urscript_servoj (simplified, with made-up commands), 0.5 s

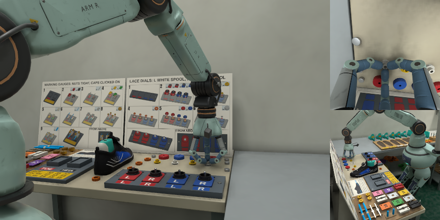R joints 20 51 74 4 47 -92, 552 -213 8, 0 -1 -100, 34 94 -1, 11, tips 0 -14 132, 12 7 132, -11 6 132. Torso joints 261. Base. Camera -264 -337 265, 95 31 -10, 30 -95 -4
servoj([0.3484, 0.8826, 1.2961, 0.0625, 0.8208, -1.6135])
rq_move(236)
set_thumb([0.000, -0.014, 0.132])
set_index([0.012, 0.007, 0.132])
set_middle([-0.011, 0.006, 0.132])
set_torso([0.261])
set_base([0.000, 0.000, 0.0000])

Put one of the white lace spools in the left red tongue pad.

rq_move(255)
set_thumb([0.000, -0.011, 0.131])
set_index([0.006, 0.004, 0.130])
set_middle([-0.006, 0.003, 0.130])
set_base([0.000, 0.000, -0.0003])
